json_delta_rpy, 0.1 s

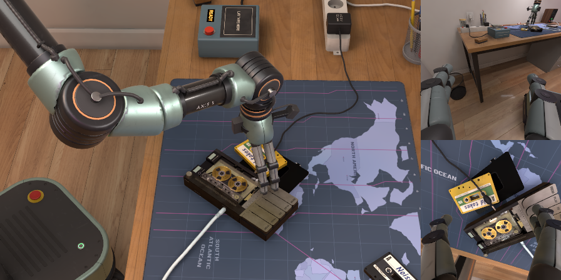R 387 -557 66, 5 6 -100, -39 -92 -8, 126, tips 0 -78 142, 12 78 143, -12 78 144. L 503 355 78, 33 -90 -28, -94 -33 -4, 126, tips 0 75 145, 12 -74 147, -12 -74 147. Camera -250 -1206 1137, 42 52 -75, 75 -66 -4

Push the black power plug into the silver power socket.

{"right": {"position": {"x": -2.9, "y": -0.3, "z": 1.0}, "rotation": {"roll": 0.2, "pitch": 0.2, "yaw": -3.9}, "thumb": {"thumb_x": 0.0, "thumb_y": 1.2, "thumb_z": 1.0}}}
